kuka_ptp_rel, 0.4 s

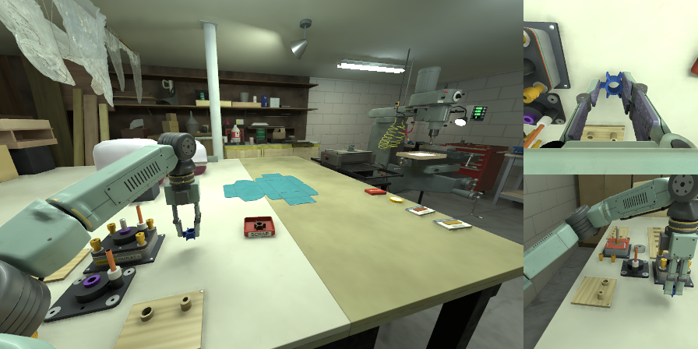R joints -44 116 73 79 66 110 -36, 746 -2 69, 0 0 -100, -11 -99 0, 35. Torso joints 594. Base. Camera 243 -35 371, 89 -36 -28, -37 -93 0

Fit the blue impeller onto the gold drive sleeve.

PTP_REL {A1 -10.71, A2 -0.56, A3 -8.31, A4 15.59, A5 -5.85, A6 0.79, A7 -6.22}
GRIP(25.2)
